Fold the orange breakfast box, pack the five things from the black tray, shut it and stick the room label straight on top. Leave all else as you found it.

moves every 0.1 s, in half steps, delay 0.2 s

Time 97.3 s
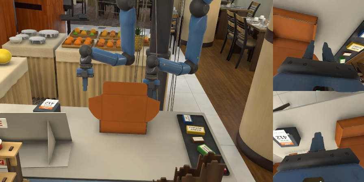C526 R435679606501597476600500504000e495645667 L532683588501596473600500504030e596645648

hold
L546512509503502500540
L596524518
L613528522504502501500
L612528524504502501500
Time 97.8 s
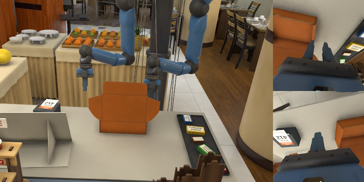C526 R435679606501597476600500504000e495645667 L539685589501597474600500503030e603645654

L609528521503502500500
L606528522504502498500
L606528522504502498500
L607526520504502498500
L602526521504502498500
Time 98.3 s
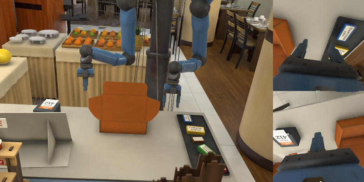C526 R435679606501597476600500504000e495645667 L566692594499598478600501501070e613640672

L595524520
L568518514501502498500
L529508506
L506502499
L501500498
